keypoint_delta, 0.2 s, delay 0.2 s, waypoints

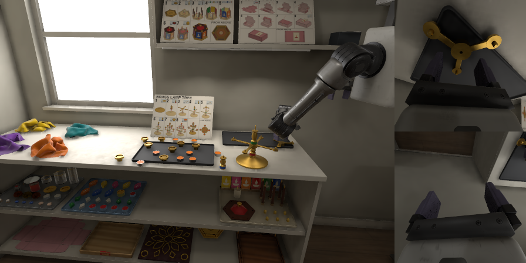R 869 264 1354, 0 100 0, -98 0 -19, 94. L 541 520 1315, 1 100 -1, -92 0 -40, 66. Base. Camera 570, 0 35 94, 100 -1 0

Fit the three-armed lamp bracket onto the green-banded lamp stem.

R500500499500500502500500500 L498527503505500493504499494 B500500500
